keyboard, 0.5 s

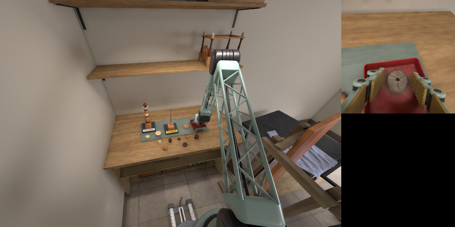R 301 885 945, 8 77 64, 99 0 -11, 67. Base. Camera 934, 0 63 78, 100 0 0

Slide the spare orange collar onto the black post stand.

> r11 z2
